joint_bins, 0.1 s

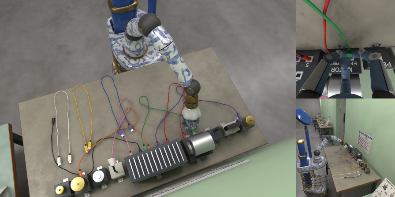R joints 2 33 21 93 -46 32 -6, 677 96 44, 54 -7 -84, 52 82 26, 15, tips 0 -3 146, 14 18 142, 18 -10 95. Torso joints 401. Base. Camera 861 -229 1086, -37 16 -92, 34 94 2

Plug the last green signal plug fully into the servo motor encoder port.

128 128 128 128 128 128 128 0 128 128 128 128 128 128 128 128 128 128 128 128 128
